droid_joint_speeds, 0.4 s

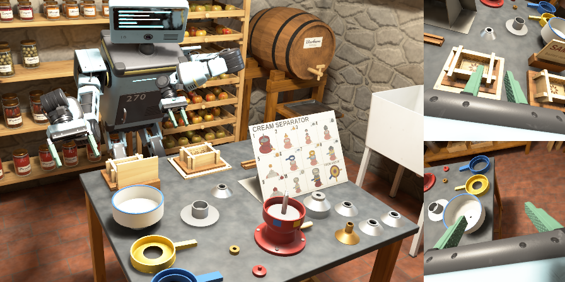R joints 92 15 22 79 16 -98 151, 705 -453 249, 75 12 -65, 15 -99 0, 110. L joints 140 12 -106 136 -130 99 125, 439 27 173, 81 -1 -59, -1 -100 0, 40. Torso joints 353. Base. Camera 1888 -671 892, -77 45 -44, 49 87 5

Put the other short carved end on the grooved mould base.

[0.01, 0.00, 0.00, 0.00, 0.00, 0.00, 0.00, 0.00, 0.13, -0.05, 0.08, 0.09, 0.19, 0.04, 0.11, 0.64, -0.002, 0.000, 0.000, 0.000]
